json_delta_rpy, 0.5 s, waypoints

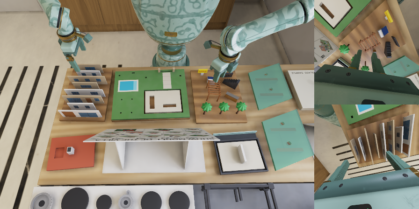R 338 -378 189, -1 1 -100, 100 9 -1, 110. L 355 223 173, 0 -1 -100, -73 68 0, 30. Base. Camera 915 48 878, -49 -8 -87, -13 99 -2

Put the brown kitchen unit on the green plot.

{"right": {"position": {"x": 0.0, "y": -0.2, "z": -0.1}}, "left": {"position": {"x": 1.5, "y": 92.5, "z": -81.4}, "rotation": {"roll": 0.1, "pitch": 0.0, "yaw": 16.7}}, "base": {"forward": 0.0, "left": -0.1, "turn_left": 0.0}}
